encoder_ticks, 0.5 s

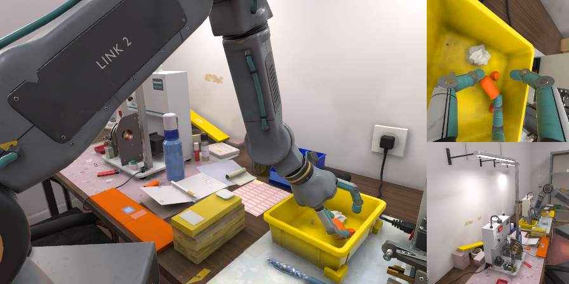R joints -43 48 113 69 -33 42, 558 324 45, 66 5 -75, 44 -84 33, 53, tips 0 -36 146, 28 16 145, -31 18 146. Torso joints 439. Camera 292 -183 406, -1 95 -32, 100 0 -5
1558,2594,3330,2830,1675,2531,53,0,-36,146,28,16,145,-31,18,146,439

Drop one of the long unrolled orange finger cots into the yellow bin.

1558,2595,3329,2833,1676,2526,53,0,-36,146,28,16,145,-32,18,146,439
